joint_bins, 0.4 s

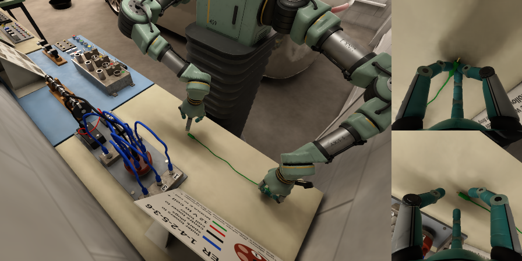R joints 90 -9 -121 97 112 -81 38, 363 64 901, 0 -18 -98, 0 98 -18, 52, tips 0 -34 146, 29 17 147, -29 17 146. L joints 74 73 -112 95 97 -63 -76, 384 487 843, 0 0 -100, 49 87 0, 6, tips 0 10 144, 14 -9 145, -6 0 142. Torso joints 469. Base. Camera 749 421 1535, -46 -38 -80, -66 75 2

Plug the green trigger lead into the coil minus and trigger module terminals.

128 128 128 128 128 128 128 93 128 128 128 128 128 128 128 128 128 154 142 144 161 164 91 140 15 129 128 128 128 129 127 128 127 127 128 128 128 128
